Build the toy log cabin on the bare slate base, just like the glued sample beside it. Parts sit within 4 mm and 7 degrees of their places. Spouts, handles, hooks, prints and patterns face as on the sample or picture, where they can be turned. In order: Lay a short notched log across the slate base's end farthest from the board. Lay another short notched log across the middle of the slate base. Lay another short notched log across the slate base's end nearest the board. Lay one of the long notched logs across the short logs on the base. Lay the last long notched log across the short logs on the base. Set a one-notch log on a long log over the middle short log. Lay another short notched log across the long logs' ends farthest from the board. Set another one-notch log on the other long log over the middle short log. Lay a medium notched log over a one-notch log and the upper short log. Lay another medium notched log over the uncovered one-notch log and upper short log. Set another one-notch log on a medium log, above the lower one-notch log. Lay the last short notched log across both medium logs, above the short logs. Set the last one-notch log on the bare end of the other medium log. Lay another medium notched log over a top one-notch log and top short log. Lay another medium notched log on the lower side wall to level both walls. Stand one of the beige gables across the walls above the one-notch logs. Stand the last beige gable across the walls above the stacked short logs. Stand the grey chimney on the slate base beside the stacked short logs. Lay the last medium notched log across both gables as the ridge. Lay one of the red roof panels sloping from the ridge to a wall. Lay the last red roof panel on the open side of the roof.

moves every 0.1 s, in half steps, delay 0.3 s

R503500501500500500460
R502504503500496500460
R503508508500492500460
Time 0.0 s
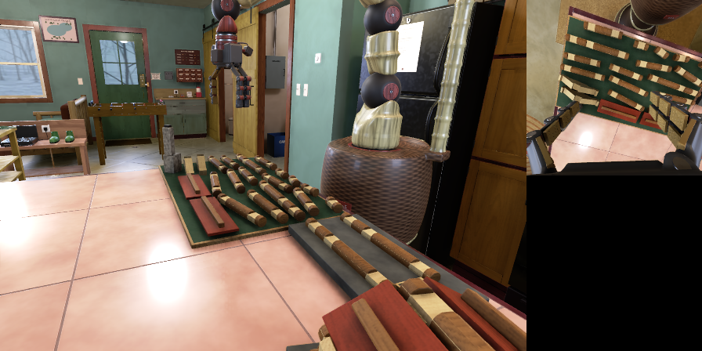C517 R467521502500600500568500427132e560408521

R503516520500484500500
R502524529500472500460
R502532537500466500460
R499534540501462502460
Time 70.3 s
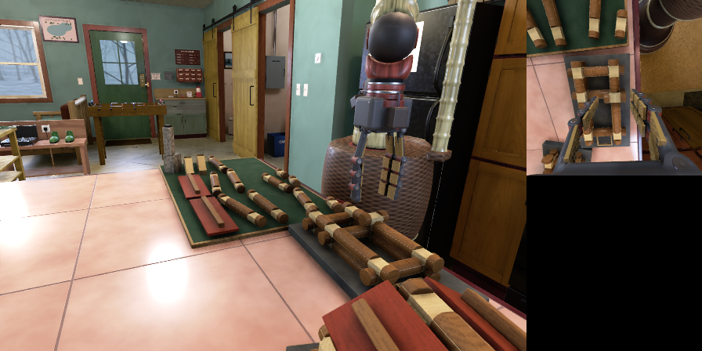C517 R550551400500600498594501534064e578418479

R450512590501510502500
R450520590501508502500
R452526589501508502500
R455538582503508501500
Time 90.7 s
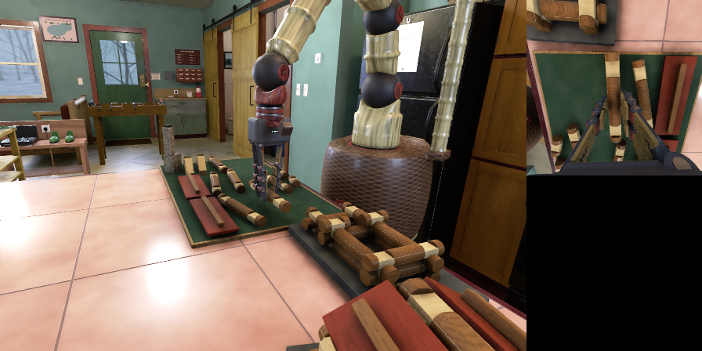C517 R499564434499600499410499455024e554423487

R553474415499504498500
R554478417499504498500
R553480415497504499500
R553486415497506499500
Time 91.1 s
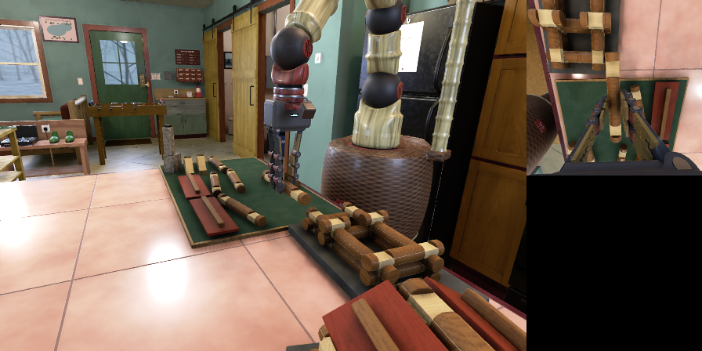C517 R509554417499600500409499458024e560422483

R553490415
R555494414499504498500
R553500415499504498500
R549506420497504499500
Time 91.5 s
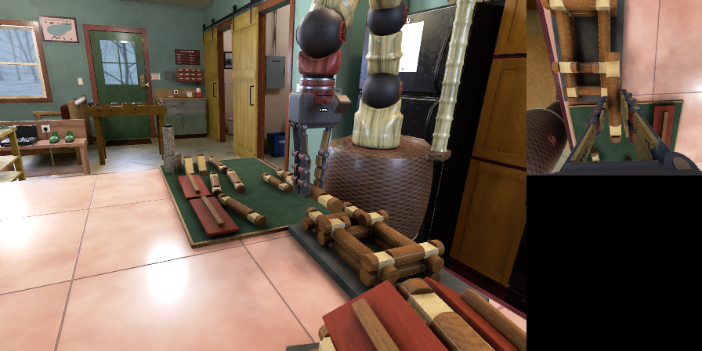C517 R521550399499600500408499461024e565423474

R541514434497504499500
R531522455
R516522476
R506516494
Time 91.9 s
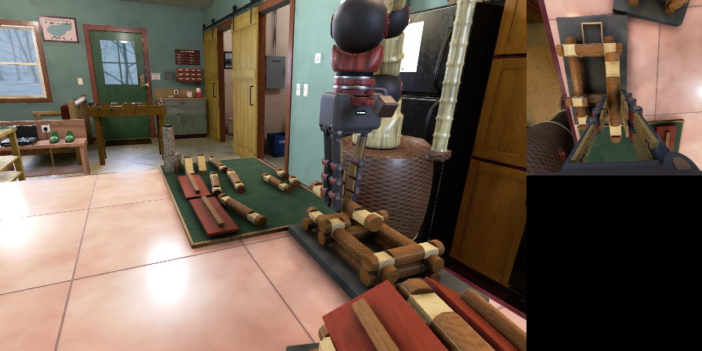C517 R532550380500600500407500464024e568429464

R501510502
R500506504
R499504503
hold
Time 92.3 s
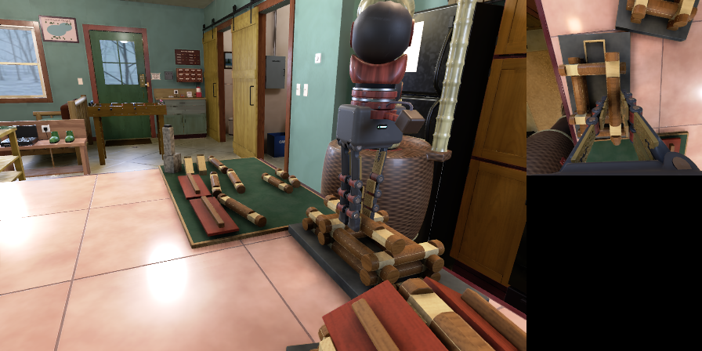C517 R537554373500600500406500465024e569433458

hold
hold
R500506504
R499512503
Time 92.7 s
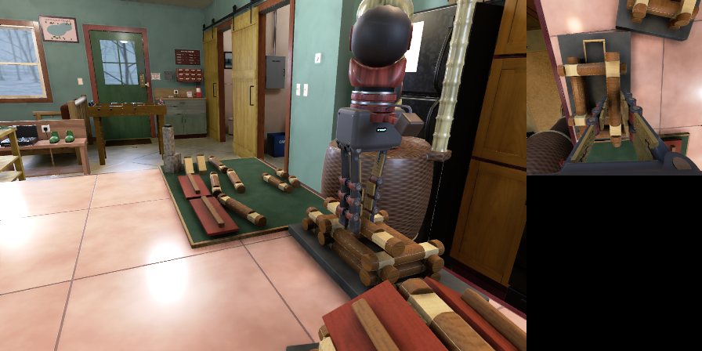C517 R537555373500600499406500465024e569433458

R499520503
R499520503499500498500
R500518504
R500512504
R500508504
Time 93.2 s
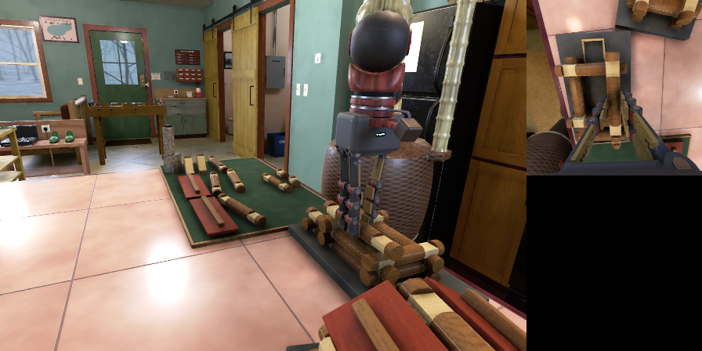C517 R536557373500600499406500465024e569434457

hold
hold
R499500503500500500512
hold
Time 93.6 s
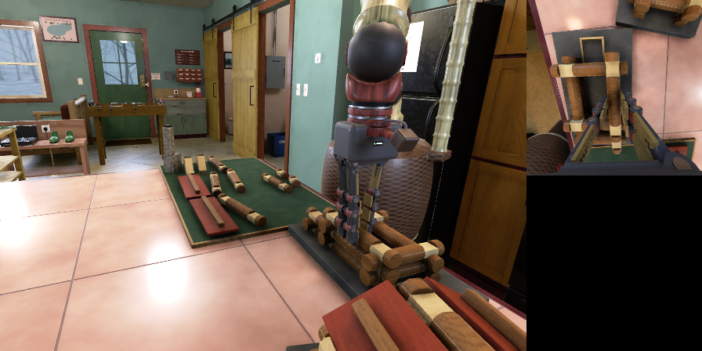C517 R536560373501600499406501465024e568435456

hold
hold
hold
hold
hold
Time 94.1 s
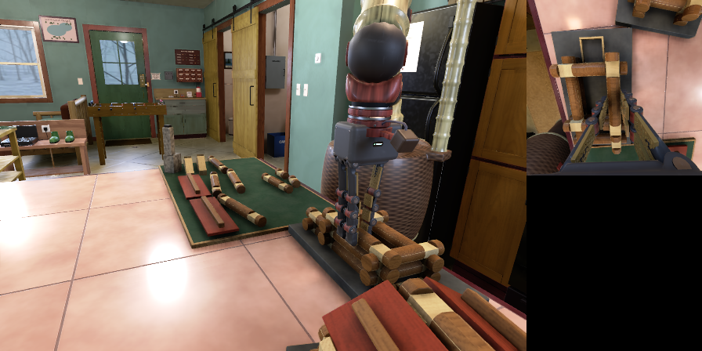C517 R536560373501600500406501465028e568435456

hold
R499486503
R497472507500500500503
R484460531
R470460561
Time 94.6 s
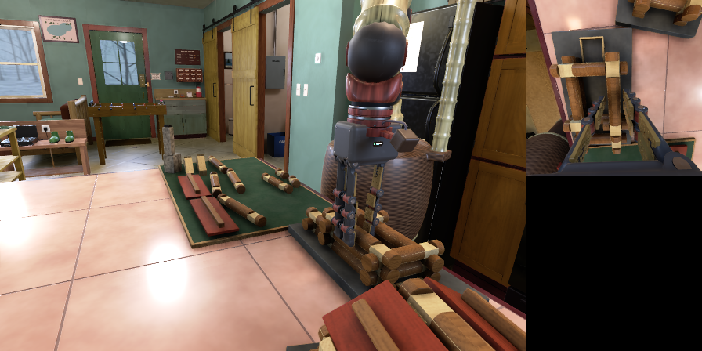C517 R536560373501600500406501465036e568435456

R458468583500502500500
R451480595
R448490598500502500500
R447494597500502500500
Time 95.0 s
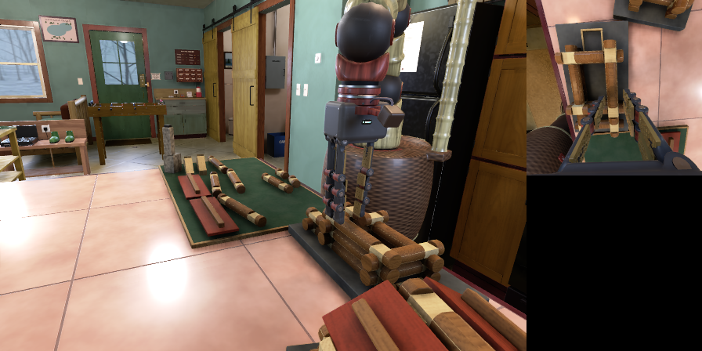C517 R532552381501600499406500465039e568430462

R448498598
R448500598503502501500
R448502598
R448504598501502502500
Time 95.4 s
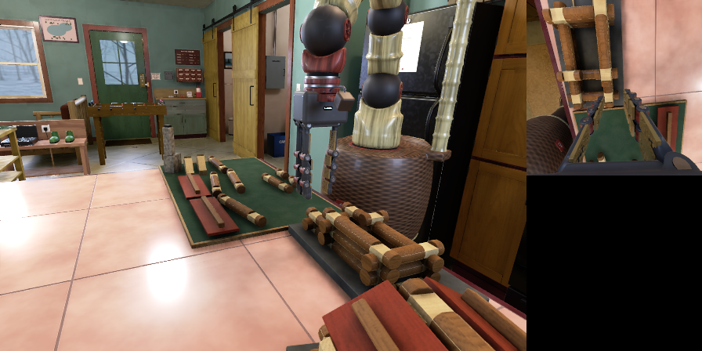C517 R521550401501600498406500467039e565423475

R448504598501502502500
R448506598
R448508598501502502500
R448510598
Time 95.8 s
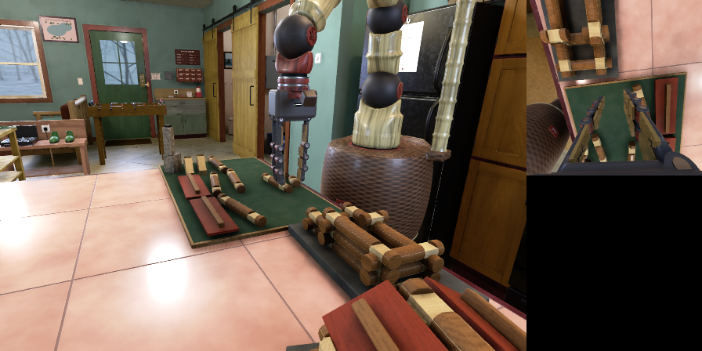C517 R509550421500600499405500468039e562419486

R450512597503502501500
R447512597503502501500
R447514597501502502500
R447516597501502502500
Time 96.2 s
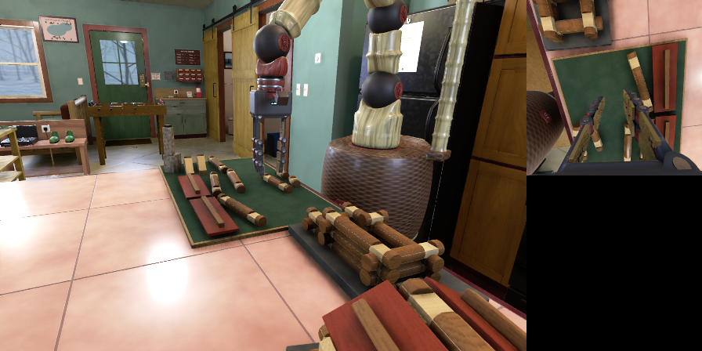C517 R498551442500600498405500469039e560417495

R450520597
R449522596501502502500
R449526593
R454530588503502501500
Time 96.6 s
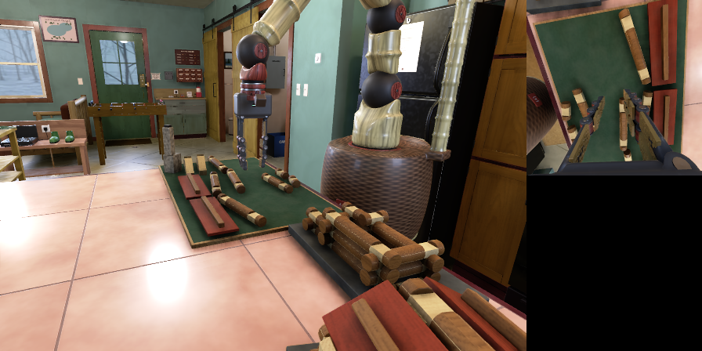C517 R487554462500600499404500471039e555417502

R463534573
R472534553
R485530528502502503500
R496522509
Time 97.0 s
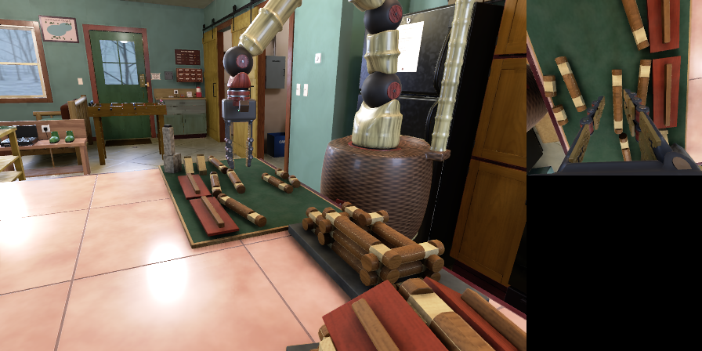C517 R477560481501600499404500472039e548419509

R501512502501500502500
R503506501
R503504501
hold
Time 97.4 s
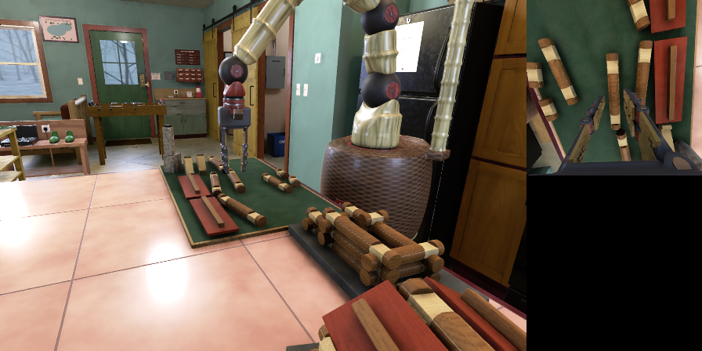C517 R473565486500600500404499473039e543422510

hold
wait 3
R503500498
hold
R504502500
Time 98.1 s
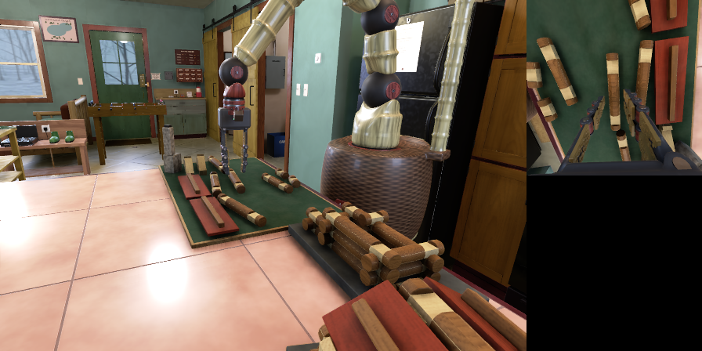C517 R473566486499600500404499473039e543423510

hold
hold
R502512499
R502524499
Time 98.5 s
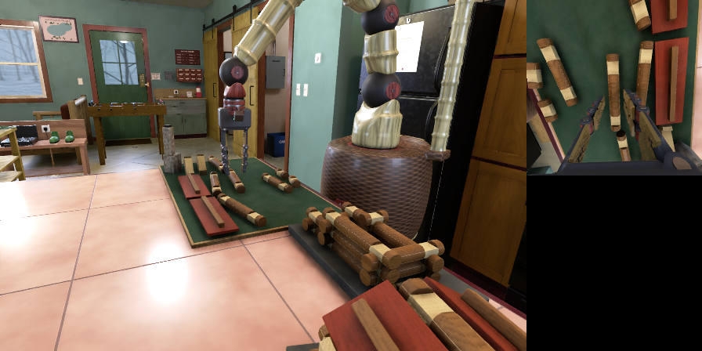C517 R474566486499600500404499473039e543423510

R503534501
R501536502500500500461
R503528501
R503518501
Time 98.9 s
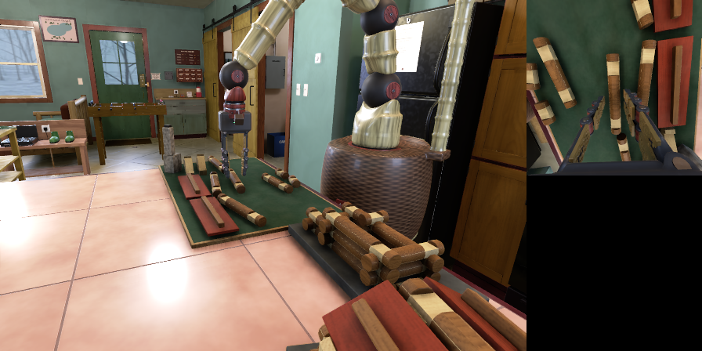C517 R474569486500600500404500473039e541424509

hold
hold
hold
hold
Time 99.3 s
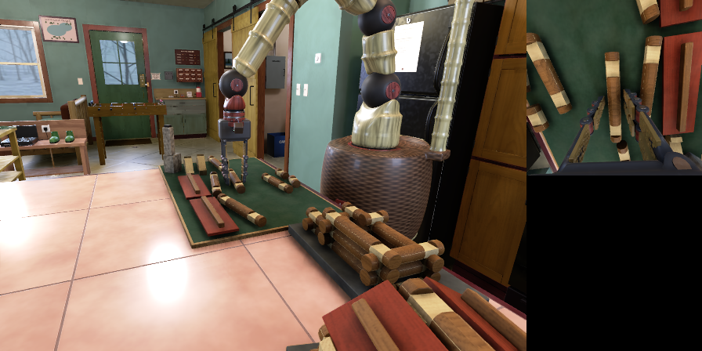C517 R473574486500600500404500473039e538427508

hold
R506490494
R515476486
R532462464
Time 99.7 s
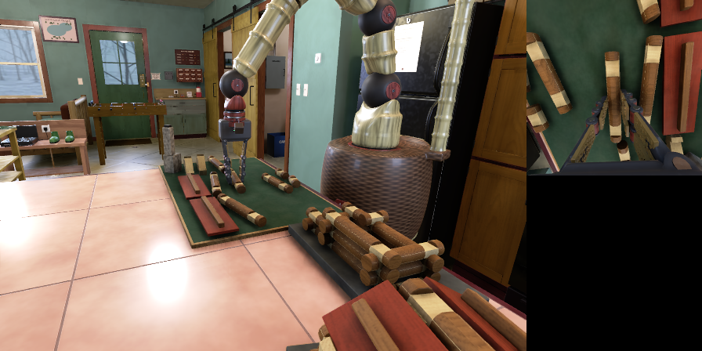C517 R473574486500600500404500473025e538427508

R551458442500498500500
R562460426
R566464421499498498500
R566470417
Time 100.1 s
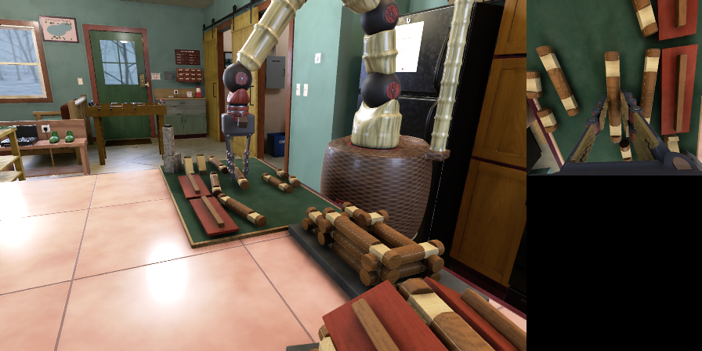C517 R478569481499600500404499473024e542424508

R567472415499498498500
R569476417499498498500
R569478417
R567480415497498499500
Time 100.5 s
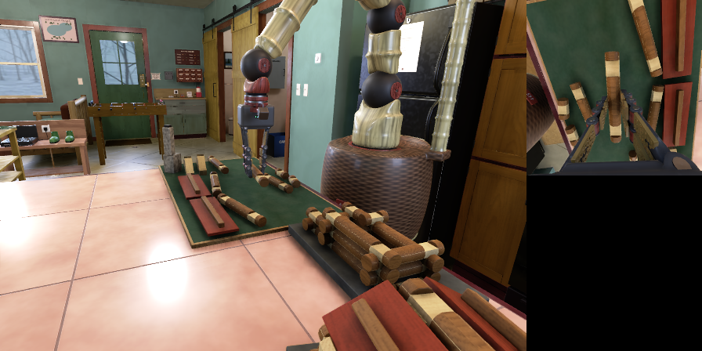C517 R492561464499600500404499471024e553419503

R569480414
R569482414498498497500
R567484415498498497500
R567486415
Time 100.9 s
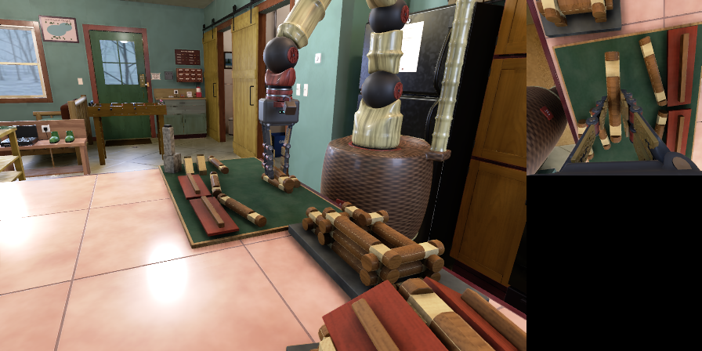C517 R506556445499600500405499470024e562416498

R567488415499498498500
R567488415
R567490415497498499500
R569492414497498499500
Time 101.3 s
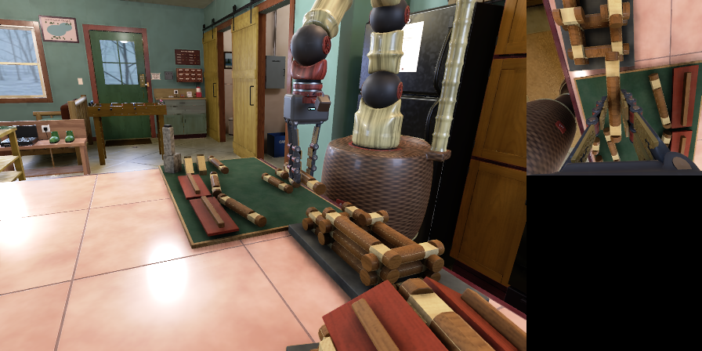C517 R521552427500600500405500469024e568416492

R570492416
R567496415499498498500
R567498415499496498500
R566504417
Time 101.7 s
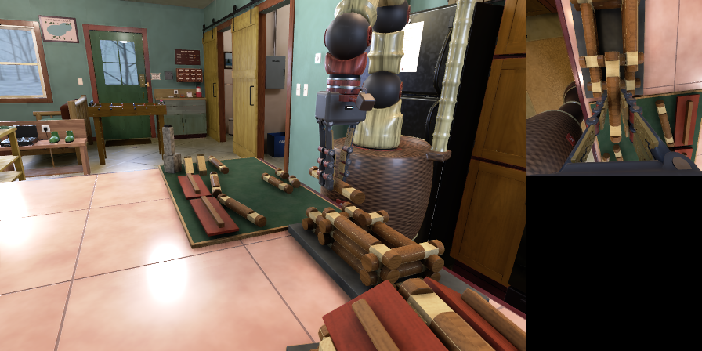C517 R536550409499600500405499468024e573417484

R563508420
R556516435496498498500
R542522450
R524522474
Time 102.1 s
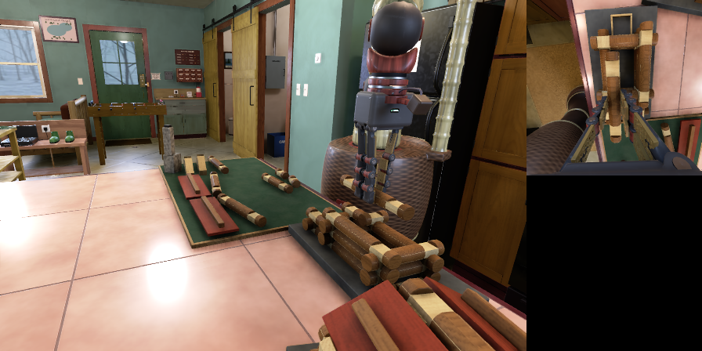C517 R550550390500600501406500466024e577421474

R508518490
R501512502
R499508503500500500500
hold
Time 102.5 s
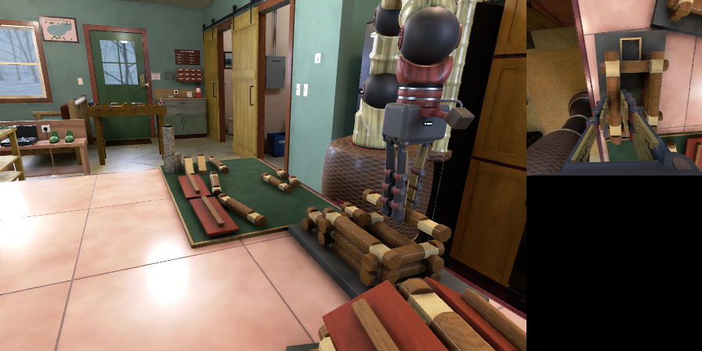C517 R558554381500600499406500465024e579426466

hold
hold
hold
hold
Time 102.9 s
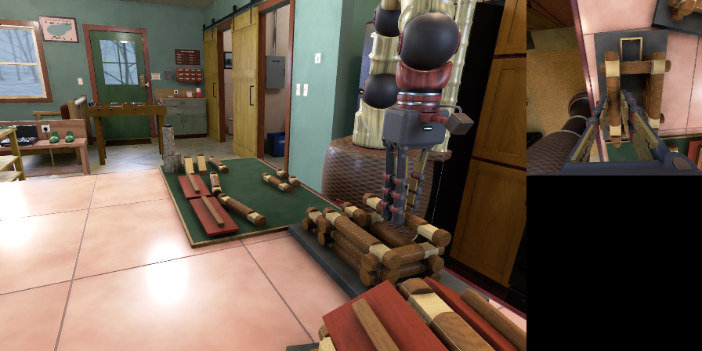C517 R558555381501600499406500465024e579427464

hold
R497500507
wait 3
R499506503
R499512503
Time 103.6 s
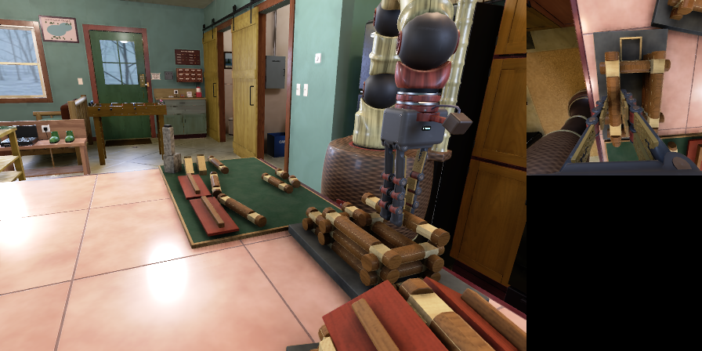C517 R558555381501600499406500465024e579426465

R499518503
R499520503
R500520504
R500514504
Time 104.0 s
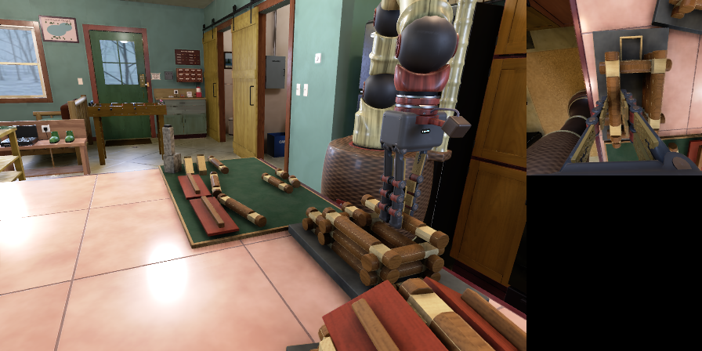C517 R557557381500600499406500465024e579427464

R500508504
hold
hold
R499500503499500498512
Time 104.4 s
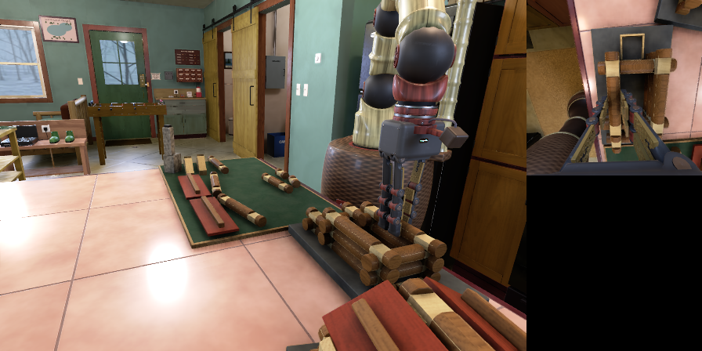C517 R557560381500600499406500465024e578428463

hold
hold
hold
hold
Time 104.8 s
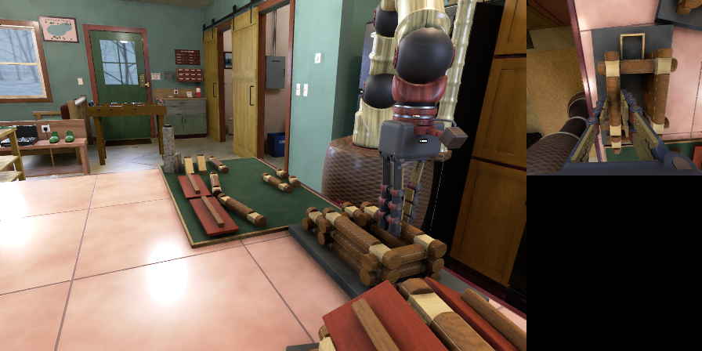C517 R557560381501600499406501465024e578429463

hold
hold
hold
hold
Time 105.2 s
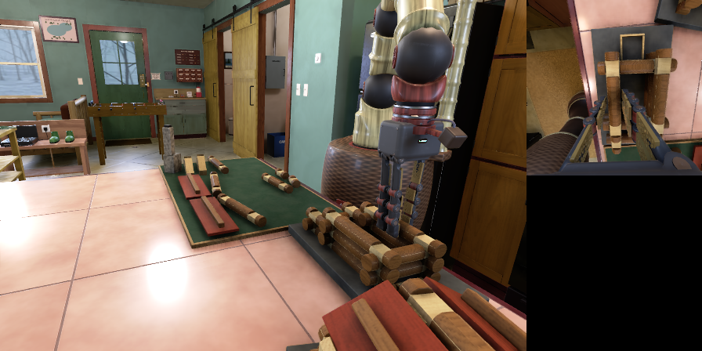C517 R557560381501600499406501465035e578429463

hold
R500486504
R499468510500498500530
R488456538500486500500
R476458571500474500500
R467468594500466500500
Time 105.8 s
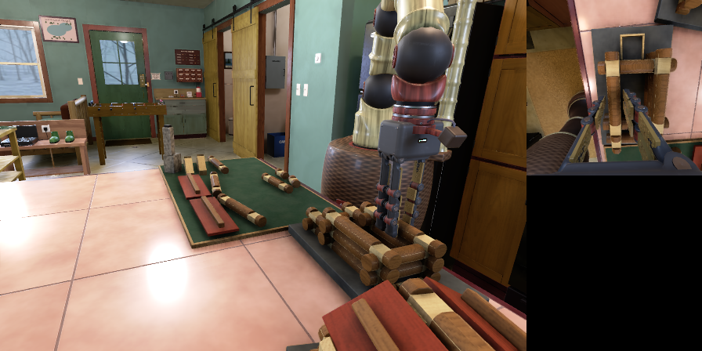C517 R557559381501600499406501465036e578428463

R464482605500462500500
R462492606501460502500
R464498605501460502500
R465500607503460501500
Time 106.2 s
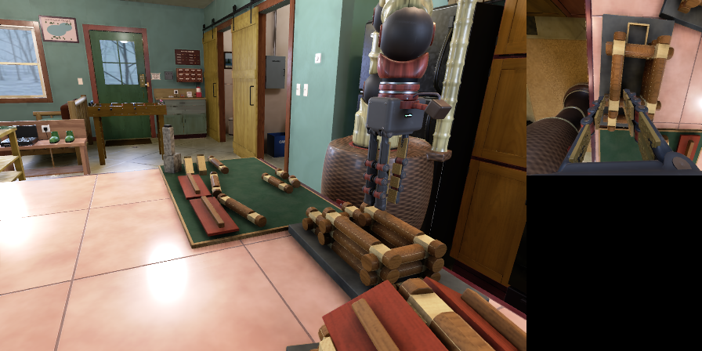C517 R553551393501600499413500450039e578420475

R465502607503460501500
R463506608501460502500
R462508606501460502500
R462508606503460501500
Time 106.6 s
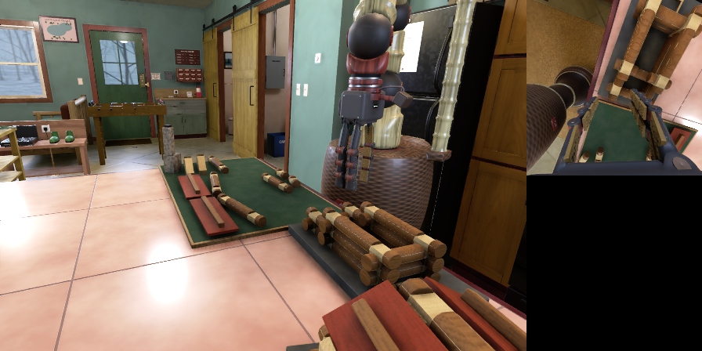C517 R545550415501600499431500427066e578414489

R462512606503460501500
R463516608501460502500
R463516608501460502500
R463518608501460502500
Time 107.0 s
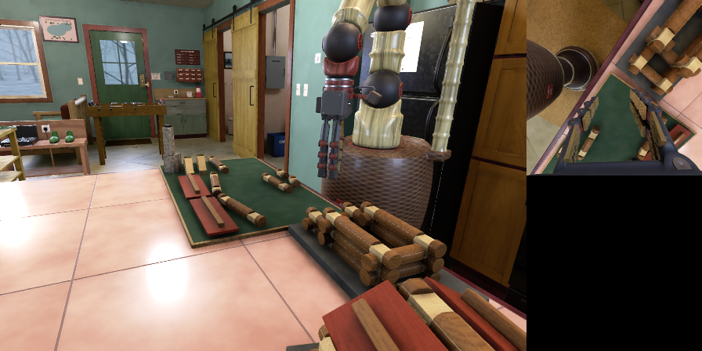C517 R537551438501600499455499410066e578411502

R464522605501462502500
R464528605502462503500
R464530600504462502500
R471536586503468501500
